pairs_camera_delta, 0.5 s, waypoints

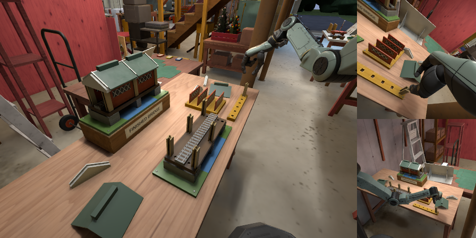R 397 -265 936, -3 81 59, -86 -32 40, 15, tips 19 32 148, 21 80 150, 8 52 89, -13 48 80. Base. Camera 508, 2 -81 -59

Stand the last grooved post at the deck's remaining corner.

position x=+10 y=+20 z=+28 rotation rx=+0.2 ry=+0.4 rz=-0.5 grip=+1 thumb thumb_x=+0 thumb_y=+0 thumb_z=+0 index index_x=+0 index_y=+0 index_z=+0 middle middle_x=+0 middle_y=+0 middle_z=+0 ring ring_x=+0 ring_y=+0 ring_z=+0 | base forward=+0 left=+0 turn_left=+0.0
